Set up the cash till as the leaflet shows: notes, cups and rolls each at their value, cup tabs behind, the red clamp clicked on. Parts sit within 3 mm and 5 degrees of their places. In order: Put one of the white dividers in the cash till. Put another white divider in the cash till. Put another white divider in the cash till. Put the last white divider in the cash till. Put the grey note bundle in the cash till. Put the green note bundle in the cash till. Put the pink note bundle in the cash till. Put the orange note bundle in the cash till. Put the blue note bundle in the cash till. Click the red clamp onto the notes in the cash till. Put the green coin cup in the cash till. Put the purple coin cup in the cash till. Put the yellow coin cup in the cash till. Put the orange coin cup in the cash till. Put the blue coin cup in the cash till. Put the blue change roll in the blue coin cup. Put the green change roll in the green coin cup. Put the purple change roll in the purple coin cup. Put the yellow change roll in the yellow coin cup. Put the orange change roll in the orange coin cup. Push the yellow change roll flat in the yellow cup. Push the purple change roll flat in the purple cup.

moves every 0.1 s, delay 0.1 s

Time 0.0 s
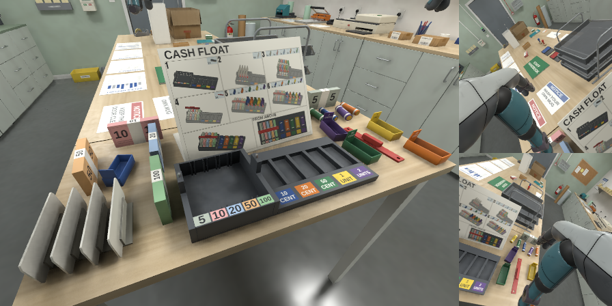C539 R602503356500600500482500598119t521486652i530630654m506630655e666493242 L452504389500600500518500402119t521514652i530370654m506370654e381502294 E490539

hold
B500498501
B500494504
B500487508
B500481512
B500475515
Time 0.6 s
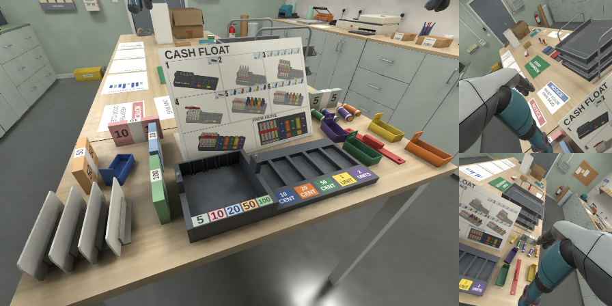C539 R602502356500600500482500598119t521486652i530630654m506630655e666493241 L452504389500600500518500402119t521514652i530370654m506370654e382502294 E490539

B500471517
B500468519
B500466521
B500464522
B501465521
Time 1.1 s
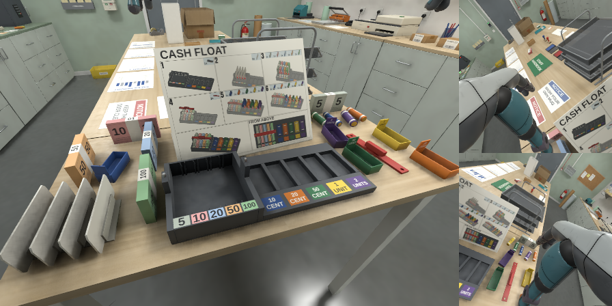C539 R602503356500600500482500598119t521486652i530630654m506630655e664493241 L452504389500600500518500402119t521514652i530370654m506370654e381502294 E490539

B501467520
B500470519
B500473517
B500478513
B500484509
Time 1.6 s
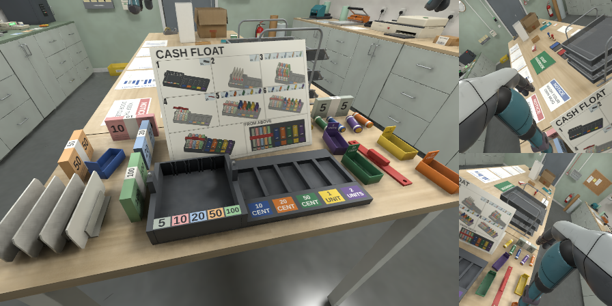C539 R602503356500600500482500598119t521486652i530630654m506630655e665493241 L452504389500600500518500402119t521514652i530370654m506370654e381502294 E490539

B500490506
hold
hold
hold
hold
